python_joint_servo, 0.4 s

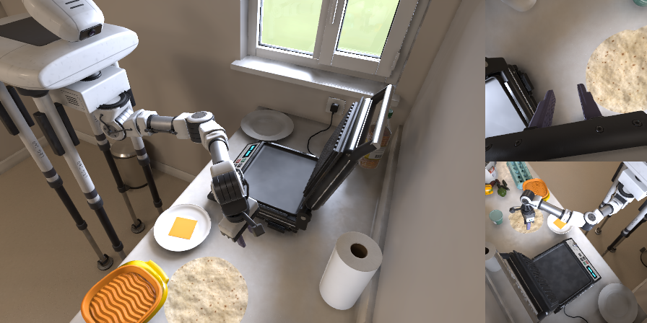R joints -12 100 82 64 97 102 -38, 871 -184 170, 17 14 -98, -18 -97 -17, 38. Torso joints 672. Camera 1064 -603 880, -33 66 -68, 89 45 1
arm.servo_j([-0.215, 1.751, 1.430, 1.109, 1.695, 1.784, -0.670])
arm.gripper.move(0.038)
torso.move(0.672)

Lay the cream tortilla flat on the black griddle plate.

arm.servo_j([-0.159, 1.649, 1.401, 1.052, 1.599, 1.768, -0.891])
